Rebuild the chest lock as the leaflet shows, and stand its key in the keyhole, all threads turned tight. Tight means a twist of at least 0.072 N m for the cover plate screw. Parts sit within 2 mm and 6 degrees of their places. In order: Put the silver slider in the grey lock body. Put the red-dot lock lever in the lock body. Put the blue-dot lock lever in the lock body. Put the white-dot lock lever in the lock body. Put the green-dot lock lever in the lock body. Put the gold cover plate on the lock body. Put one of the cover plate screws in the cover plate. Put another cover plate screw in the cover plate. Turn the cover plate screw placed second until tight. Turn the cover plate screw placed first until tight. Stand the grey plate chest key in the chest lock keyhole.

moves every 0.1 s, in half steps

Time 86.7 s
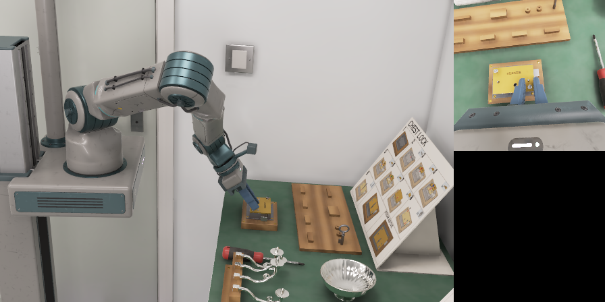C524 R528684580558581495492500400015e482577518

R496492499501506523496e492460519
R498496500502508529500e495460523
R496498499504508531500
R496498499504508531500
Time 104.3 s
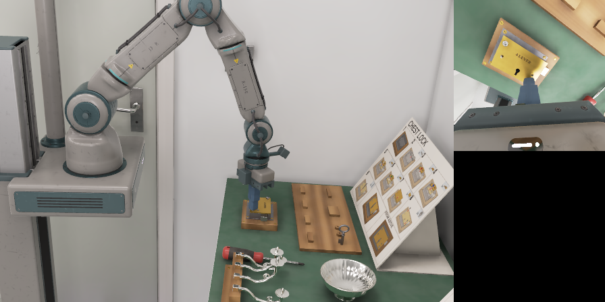C524 R526686581500600500550500413000e487549579

hold
hold
R498504498
R498498498500498500500e498498510
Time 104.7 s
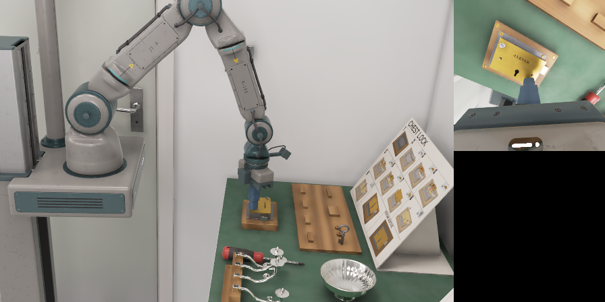C524 R526686581500600500547500412000e487549580

R498496498500474500500
R500494500498446500500
R500498500500414500500
R500500500500392500500
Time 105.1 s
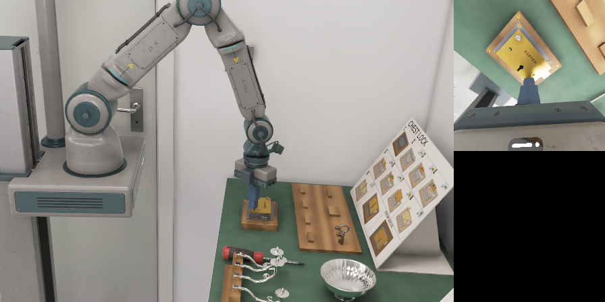C524 R526685581500600500574500433000e486548578

R500500500500380500500
R500500500500376500500
R500500500500376500500e501506447
R500500500500378500500
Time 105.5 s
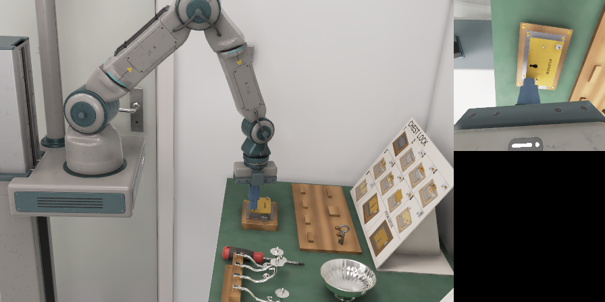C524 R526685581500600500597500524000e486549569

R500500500500378500500
R500500502500378500500
R500500500500378500500
R500500500500378502500e502518443
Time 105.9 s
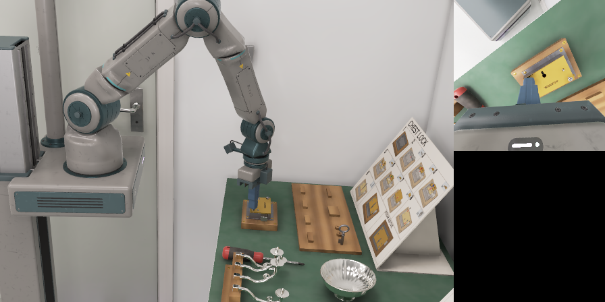C524 R526685581501600500554500584000e486550560

R500500500500376500500
R502502500500376500500
R500500500500378500500
R500500500500378500500e499526447
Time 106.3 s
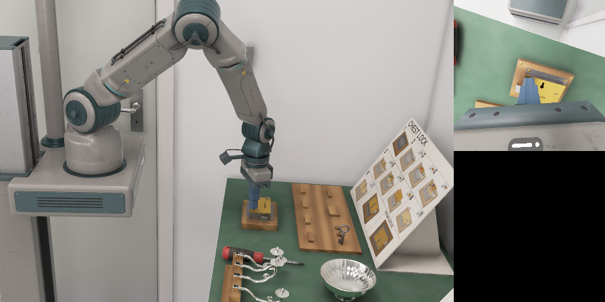C524 R526685581500600500460500592000e486554549

R500500500500378500500
R500502500500378500500
R500500500500376500500e500530453
R500500500500376500500
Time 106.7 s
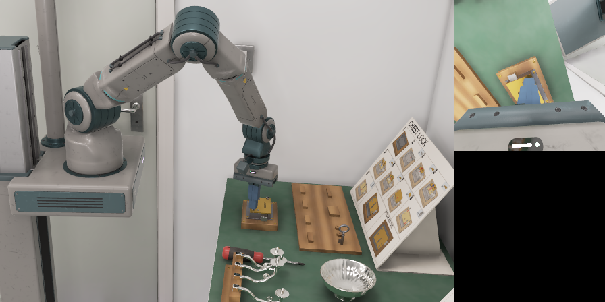C524 R526685581499600500408499538000e486560539

R500500498500378498500e497532456
R500502500498378498500
R500500500498376500500e499532465
R500500502500376500500
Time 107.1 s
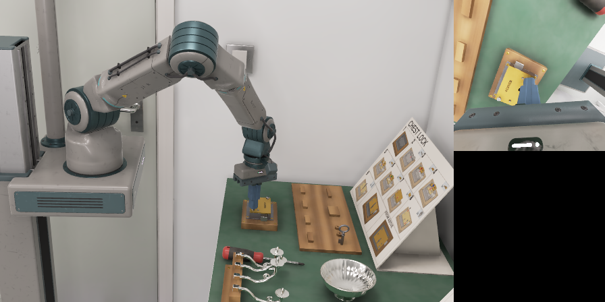C524 R526685581499600499417499444000e485566531

R500500500500378500500
R500500500500384500500e498528471
R500504500500418500500
R500508500500458500500
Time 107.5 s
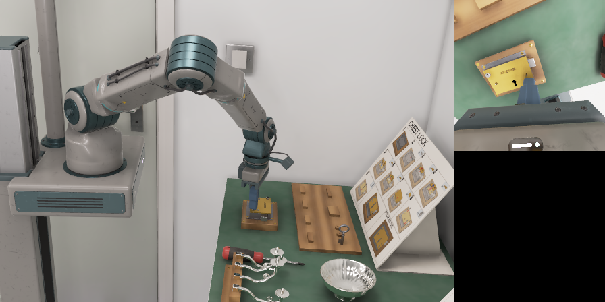C524 R526686581499600500471500404000e485572525

R500510500500492500500
R500510502500520500500
R500510502500562500500
R500510500500600500500e504486519
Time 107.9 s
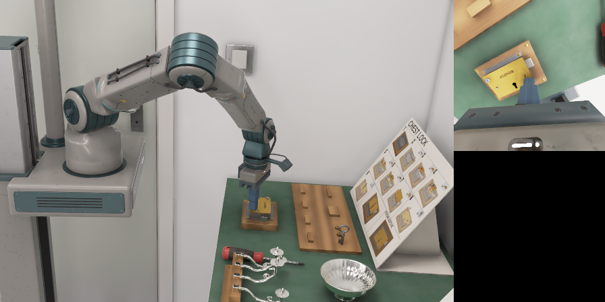C524 R526686581500600499448499414000e486571527

R500510500502622500500e505482526
R500510500502626500500e506480528
R500510500500626500500e507478534
R500510500500626502500
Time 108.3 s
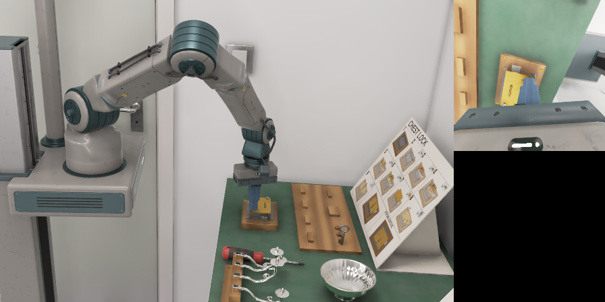C524 R526686581500600500401500484000e486566532

R500510500502626500500
R500510500502626500500
R500510500500626502500e507478542
R500510500500626502500e509482543
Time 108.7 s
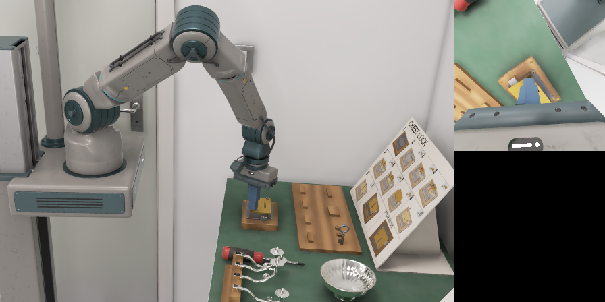C524 R526686581500600500424500565000e486560540

R500510500500626500500e508480547
R500510500502628500500
R500510500502628500500
R500510500502626502500
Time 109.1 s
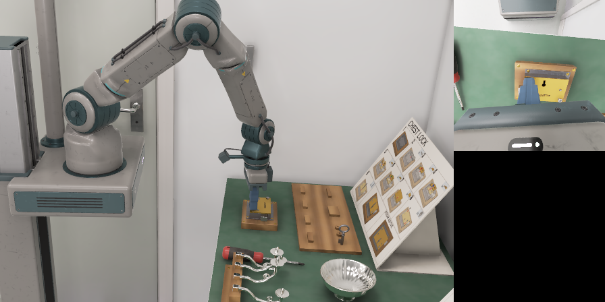C524 R526686581500600501491499600000e487555550

R498512500500626502500e507486553
R498512500500626500500e507488553
R498512500500626500500e505490554
R498512500500626502500e507494555
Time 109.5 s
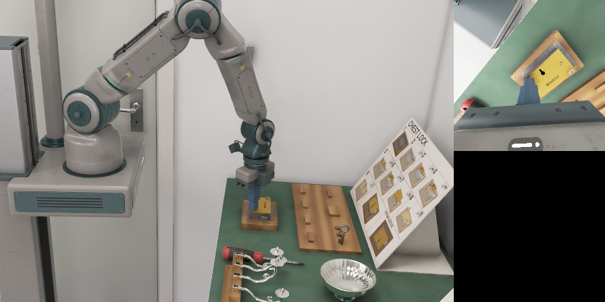C524 R526686581501600500570499571000e487551560

R498514500500626502500e507496553
R498516500500626500500
R498520500500626500500
R498524500500626500500
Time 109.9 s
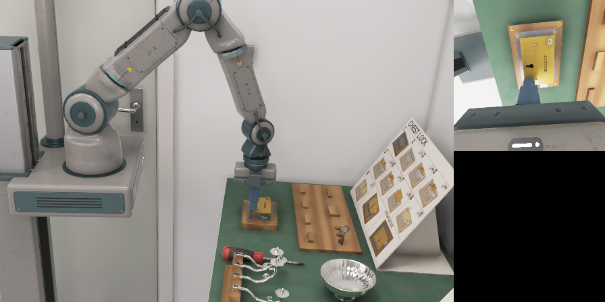C524 R526686581501600500600499492000e487549570

R498524500500626502500
R498524500500622502500e514512542
R498524500500604500500
R498524498500578500500
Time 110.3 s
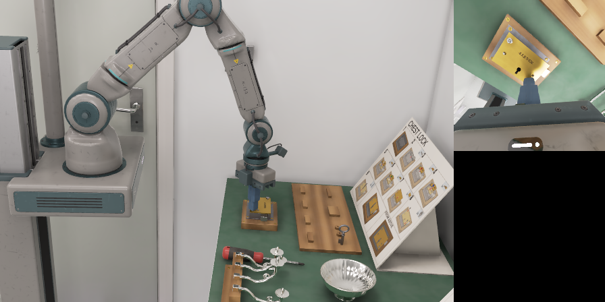C524 R526686581501600500558499418000e487549578

R498524498500544502500
R498524500500518502500
hold
hold
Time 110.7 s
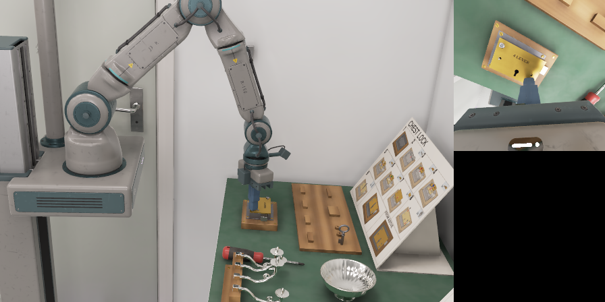C524 R526686581501600500547499412000e487549581

R498510500
R498500500500498502500
R498496500500474502500
R498494500500446500500
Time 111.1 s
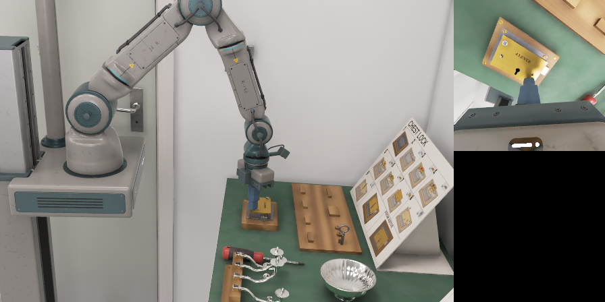C524 R526686581500600499557500418000e487548580

R500496498500414500500
R502498500500392500500
R502500500500380500500e501504449
R500500500500376500500
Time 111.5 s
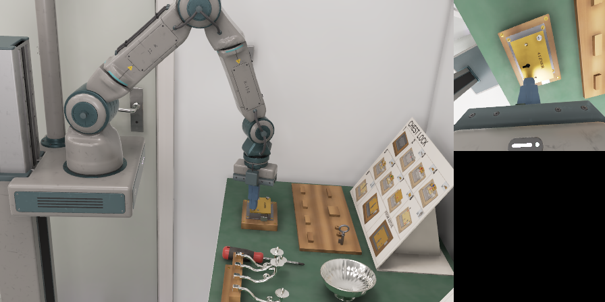C524 R526685581500600499598499481000e486548573

R500502498500376500500
R500500500500378500500
R500500502500378500500
R500500500500378502500e502514443
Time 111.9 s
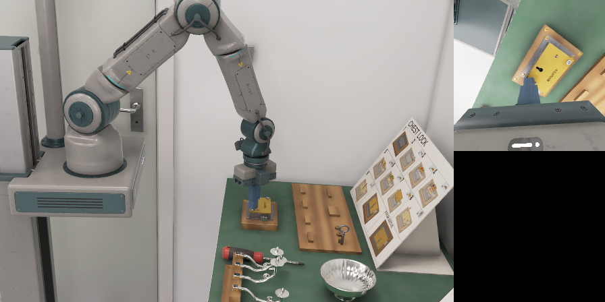C524 R526685581501600500578500563000e486550564

R500502500500378502500
R500502500500378500500
R500500502500378500500
R500500502500378500500e499522445
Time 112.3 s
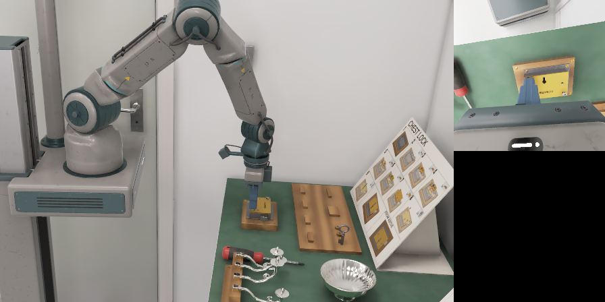C524 R526685581500600500502500600000e486553553

R500500498500378500500
R500502498500376500500
R500500502500376500500
R500500502500378500500e498530451
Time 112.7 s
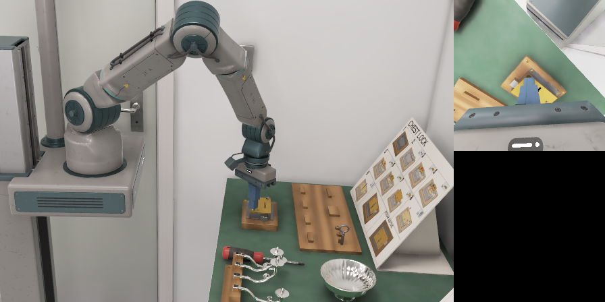C524 R526685581500600500425500566000e486558542

R500500500500378500500
R500502498500376500500
R500500500498376500500e500532461
R500500500498378500500
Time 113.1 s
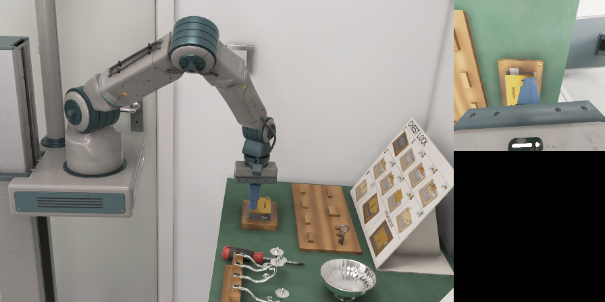C524 R526685581499600500401499485000e486564533

R500500500500378500500
R500502500500376500500e497530467
R500502500500376500500
R500500500500384500500
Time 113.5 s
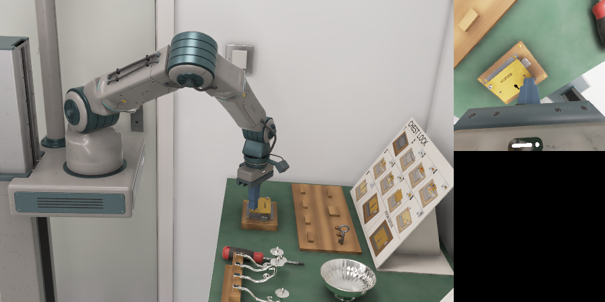C524 R526685581499600500448499415000e485570527

R502502500500418498500e500520482
R500506500500458500500
R500510500500494500500
R500512500500520500500
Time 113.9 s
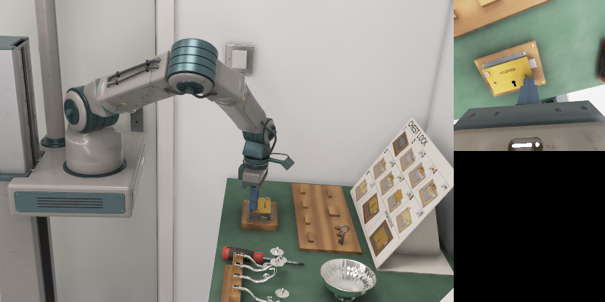C524 R526686581500600499472499404000e485573524

R500510502500560500500
R500510502502598500500e506488520
R500510502502620500500e506484522
R500510502502624500500e507482526
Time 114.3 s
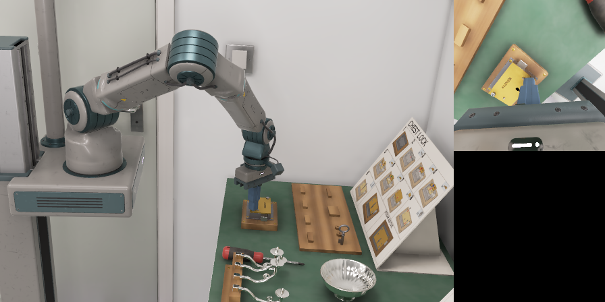C524 R526686581500600500418500443000e486570527

R500510502500624502500e507478532
R500510502500624502500e507478534
R500510502502624500500e507478536
R500512502502626500500e506476538
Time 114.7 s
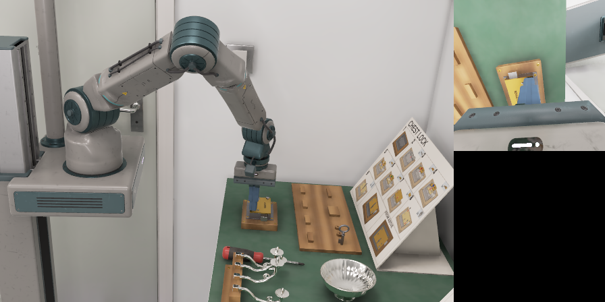C524 R526686581500600500401500515000e486564534

R500512502502626500500e507476542
R500512500500624502500e507478544
R500512500500624502500e507480544
R500512500502624500500e507480546
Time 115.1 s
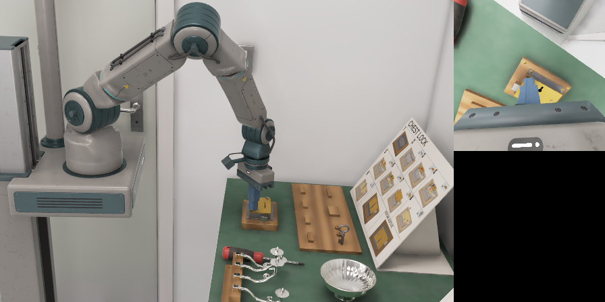C524 R526686581500600500447500585000e487559543

R500512500502624500500e508480549
R500512500500624500500e507482553
R500512500500626502500
R500512500500624500500
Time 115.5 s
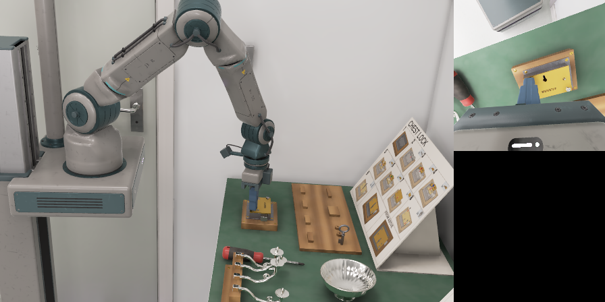C524 R526686581500600500540500592000e487554553

R500512500502624500500
R500512500502624500500
R500514500500626500500e510496549
R500518502500624500500e512500550
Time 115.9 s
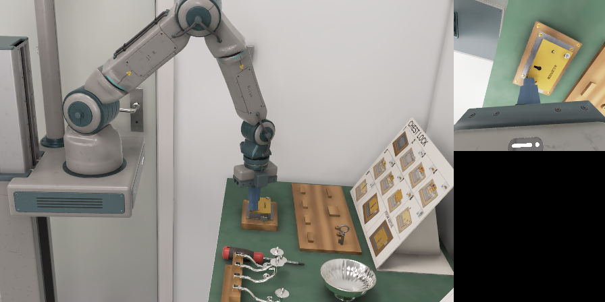C524 R526686581500600499596500529000e487551563

R500526502500612500500
R500532502502600500500
R500536502500596500500
R502540502500600500500
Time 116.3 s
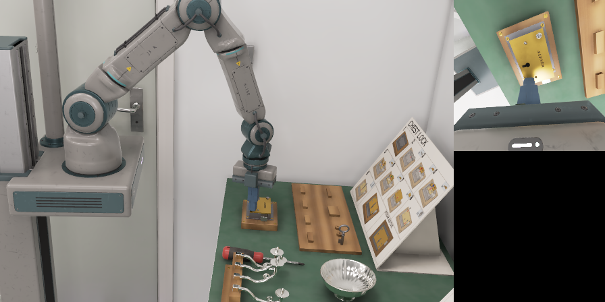C524 R525686581501600500592499460000e488549571

R502540502500602502500
R502540502502598502500
R502540502500578500500
R503540503500554500500
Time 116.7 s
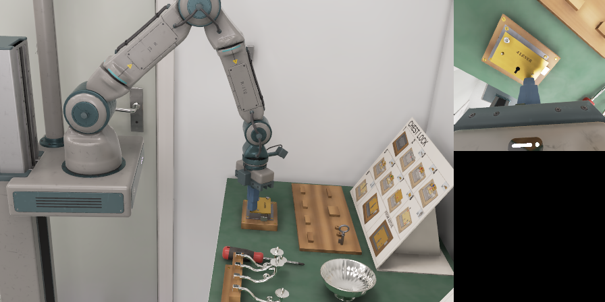C524 R525686581501600500554499416000e487549578

R504540501500530502500
hold
hold
R504520501
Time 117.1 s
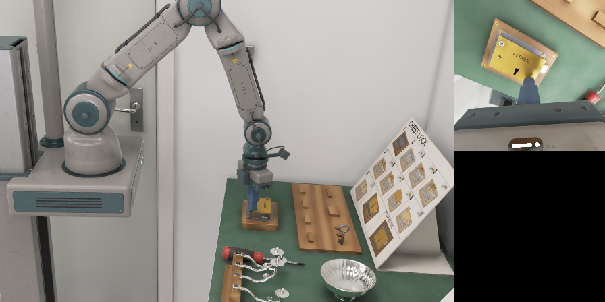C524 R525686581500600500547500412000e487549580

R503502503500496500500
R507490508500466500500
R512482513500430498500
R512482513500404500500
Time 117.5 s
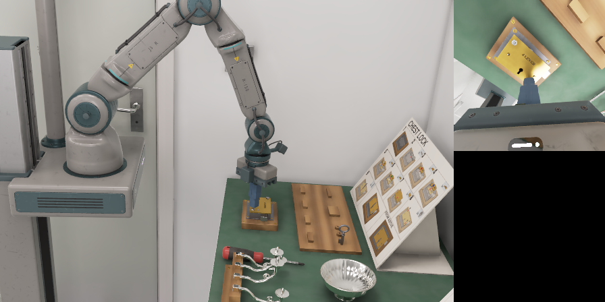C524 R527684583500600500573500432000e486548579

R511490515500394500500
R511496515500388500500
R507498514500388500500e504506462
R508500512500388500500e505508458
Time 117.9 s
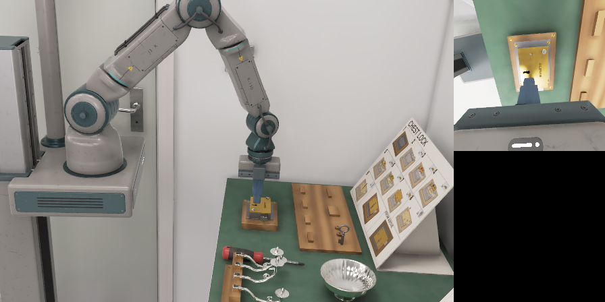C524 R528683585500600500600500494000e486548573

R508500512500388500500e507512458
R508500512500388500500
R508500512500388500500
R508502512500388500500
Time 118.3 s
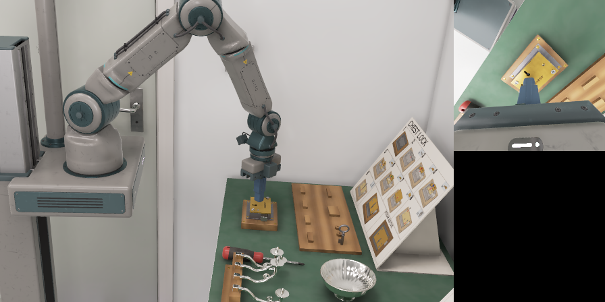C524 R530683588500600500567500574000e487550565

R508502512500388500500
R506500509500388500500e508522453
R506500509500388500500
R508500510500388500500
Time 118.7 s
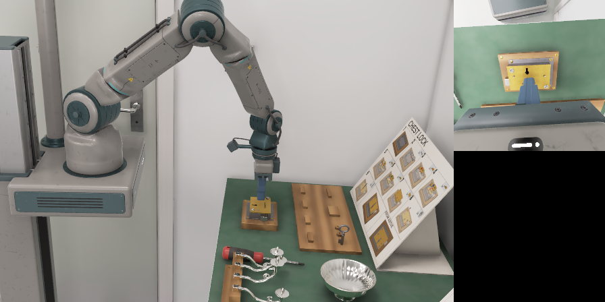C524 R531683590500600500494500600000e489554556

R508502512500388500500
R506502511500386500500e509532457
R506502509500386500500e509534457
R508500510500388500500e510534463
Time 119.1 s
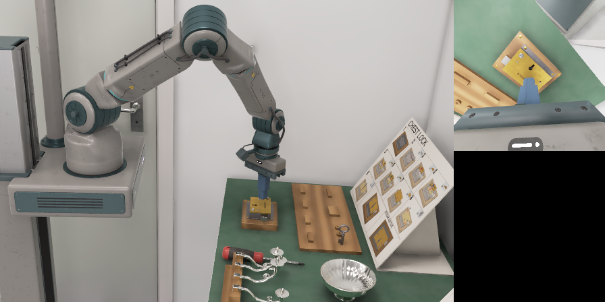C524 R533683592500600500424499565000e490560548

R508500512500388500500e511532470
R507500514500388500500e511534470
R507502514498388500500e512536474
R509502514498388498500
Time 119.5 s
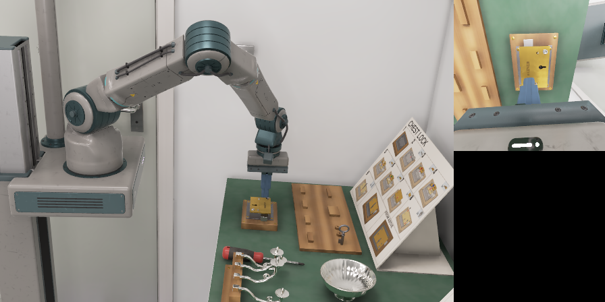C524 R535683595499600500400499491000e493567541

R511502515500392500500
R509502514500404500500
R510504512500420500500e511530486
R506506509500444500500
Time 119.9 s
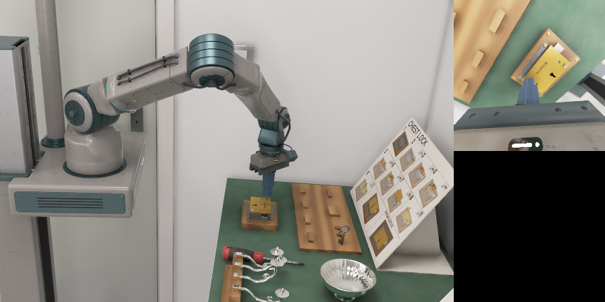C524 R537683597499600500426499433000e495573539

R505508507500468500500
R501506504500486498500
hold
R500500498500498500500
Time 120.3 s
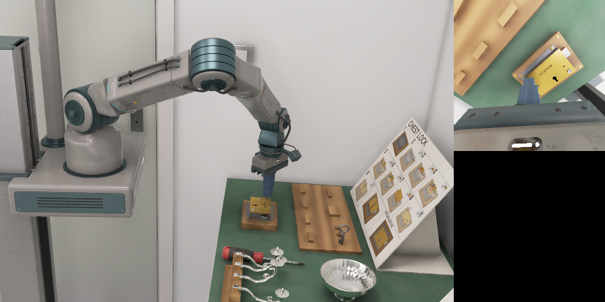C524 R537684598500600500432500426000e496575538

hold
hold
hold
R498504502
R498510502500502500500
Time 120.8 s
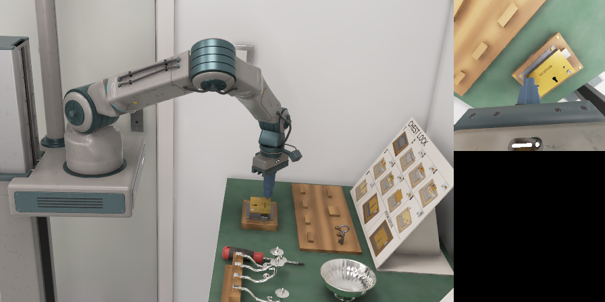C524 R537684598500600500433500426000e496576538

R498514502500510500500
R498514500500526500500
R498514500500562500500
R498514500500598502500e503486523
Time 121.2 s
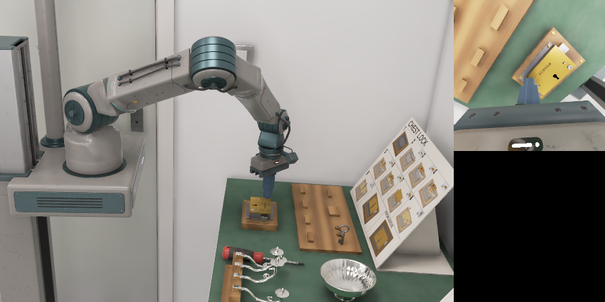C524 R537685598500600500419500441000e496574540

R498514500500618502500e502482527
R498514500500624502500e502480531
R498514500500624500500e501476535
R498514500500624500500
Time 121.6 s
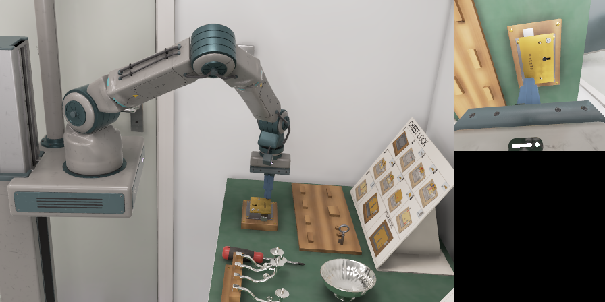C524 R537685598500600500402501521000e496569546

R498514500502624502500
R496514499502624502500
R496514499500624502500e501480543
R496514499500624502500e501484543
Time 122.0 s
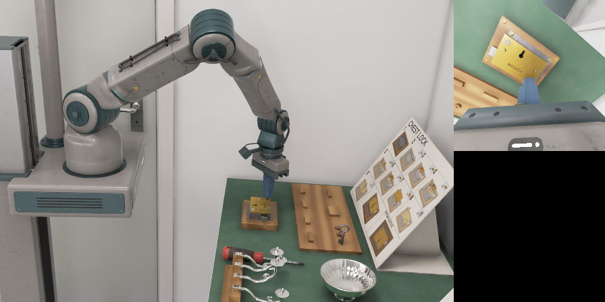C524 R537685598500600500453500588000e495563555

R496514499500624502500e501484545
R496514499500624502500e500484549
R496514499500624502500e501486551
R496514499500624502500e500488549
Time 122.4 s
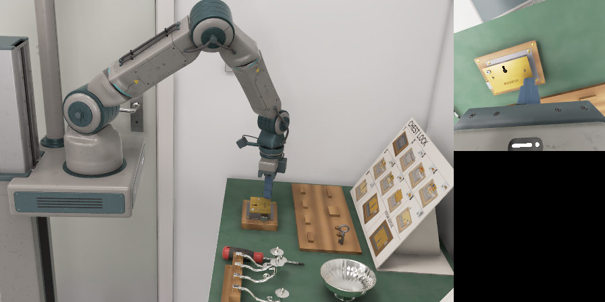C524 R537685598500600500537500593000e494558564

R496514499500624500500e499490551
R498514500500624500500
R498514500500624502500
R498514500500624502500
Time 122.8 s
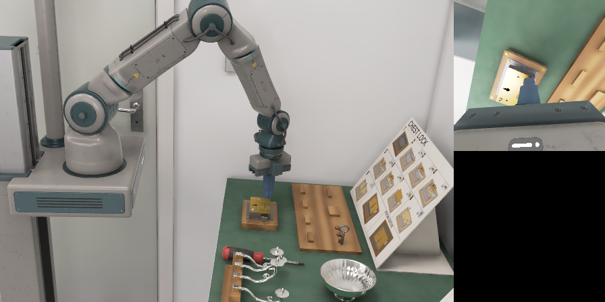C524 R537685598500600500595500532000e493555574

R498514500500624500500e500498549
R498514500500620500500e499500545
R498514500500602500500e500502539
R498514500500576502500
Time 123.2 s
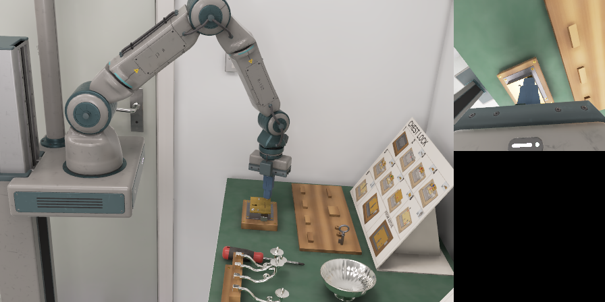C524 R537685598500600500589500454000e491554582

R498514500500544502500
hold
hold
hold
R498506500
